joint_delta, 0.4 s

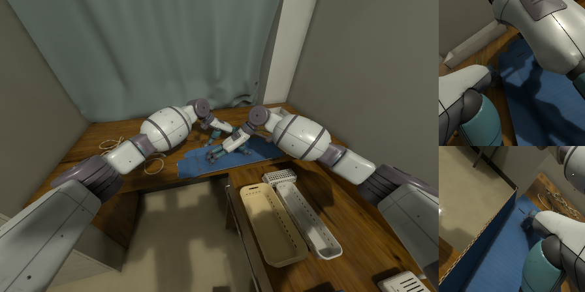R joints 84 44 -55 95 95 -75 -64, 726 -141 96, 14 4 -99, -19 98 1, 119, tips 23 -45 129, 30 160 130, 6 161 131. L joints 97 14 -66 68 84 -67 -36, 836 -128 102, -2 -1 -100, -18 98 -1, 119, tips 18 45 130, 28 -160 130, 6 -160 132. Torso joints 409. Base. Head -9 40. Camera 228 -12 611, 76 -11 -64, -15 -99 0

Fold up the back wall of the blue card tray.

R494497496491496505495500t501506503i500496503m501494503 L506495502489530473516500t513501498i508502501m500501501 T499 B500500500
